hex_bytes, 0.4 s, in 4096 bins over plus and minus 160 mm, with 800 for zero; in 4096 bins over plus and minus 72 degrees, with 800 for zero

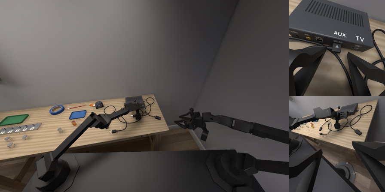R 206 487 394, -70 56 44, 65 23 73, 66. L -75 693 727, -10 69 71, 99 -1 15, 46. Camera 720, 0 61 79, 100 0 0

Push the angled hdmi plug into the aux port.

80080080080080080000087781659C84689380C017
